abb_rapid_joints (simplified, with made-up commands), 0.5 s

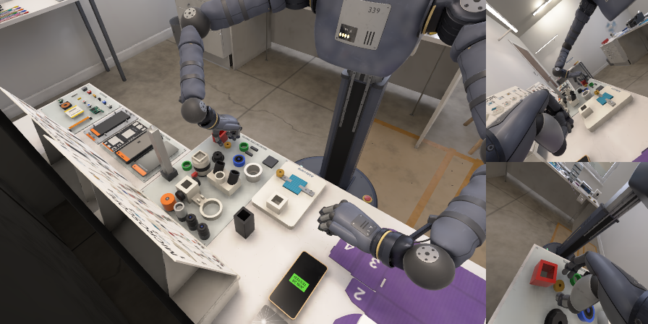R joints 68 50 -95 88 106 -90 -129, 411 -278 39, 0 0 -100, -96 27 0, 36, tips 15 21 124, 24 72 125, 7 72 125, -10 40 66, -21 39 60. L joints 60 36 -62 55 132 -86 -95, 571 167 147, -11 -49 -87, 18 85 -50, 0, tips 21 -44 80, 18 -47 124, 6 -44 74, -10 -40 66, -22 -39 60. Torso joints 742. Base. Camera 942 232 754, -50 -42 -75, -59 80 -5
T_ROB_R: MoveAbsJ [68.5,50.3,-94.9,88.3,106.2,-90.5,-128.6], v10, fine, tool0;
T_ROB_R: g_MoveTo 35.9;
T_ROB_R: Set_thumb [15.4,21.3,124.2];
T_ROB_R: Set_index [23.6,72.0,125.4];
T_ROB_R: Set_middle [6.5,72.3,125.3];
T_ROB_R: Set_ring [-9.9,40.0,66.3];
T_ROB_R: Set_little [-21.2,39.1,59.5];
T_ROB_L: MoveAbsJ [60.0,36.1,-61.7,55.0,132.4,-85.6,-95.1], v10, fine, tool0;
T_ROB_L: g_MoveTo 0.0;
T_ROB_L: Set_thumb [21.2,-43.9,80.4];
T_ROB_L: Set_index [17.6,-46.8,124.2];
T_ROB_L: Set_middle [5.9,-43.7,74.3];
T_ROB_L: Set_ring [-9.7,-40.2,66.0];
T_ROB_L: Set_little [-22.4,-38.9,59.9];
Set_torso [741.7];
Set_base [0.0,0.0,0.0];

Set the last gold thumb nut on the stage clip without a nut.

T_ROB_R: MoveAbsJ [66.2,48.8,-95.1,85.5,105.0,-88.9,-130.3], v50, fine, tool0;
T_ROB_R: g_MoveTo 19.2;
T_ROB_R: Set_thumb [14.6,29.6,124.2];
T_ROB_R: Set_index [23.6,62.5,125.5];
T_ROB_R: Set_middle [6.5,62.7,125.3];
T_ROB_R: Set_ring [-10.3,40.2,66.1];
T_ROB_R: Set_little [-21.3,39.2,59.0];
T_ROB_L: Set_thumb [21.7,-44.6,81.1];
T_ROB_L: Set_index [17.4,-48.1,125.0];
T_ROB_L: Set_middle [5.9,-43.4,74.2];
T_ROB_L: Set_ring [-9.8,-40.3,66.2];
T_ROB_L: Set_little [-22.2,-39.0,60.5];
